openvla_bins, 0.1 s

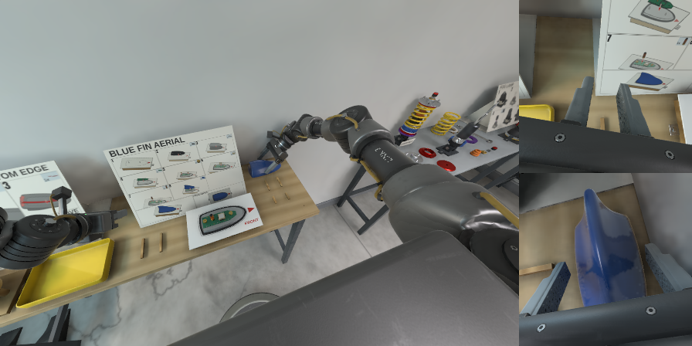R 19 -43 835, -65 66 38, -34 -70 63, 89. L -441 126 533, -8 0 100, 99 -9 8, 28. Base. Camera 629, 0 -66 -75

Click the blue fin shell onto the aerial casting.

128 130 130 128 128 128 207 128 128 128 128 128 128 66 128 128 128
